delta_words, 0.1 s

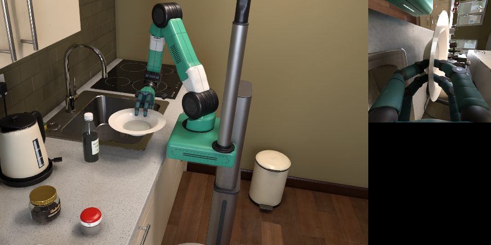R -139 651 1284, -12 38 -92, -5 -93 -37, 0, tips 19 -5 145, 18 8 147, -18 9 148, -18 -6 146. Camera 953, 3 47 88, 100 -7 0

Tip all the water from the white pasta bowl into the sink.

R right 1 down 10 away 54 tipnear 1 cw 10t499521488i500461470m500457467r500537474
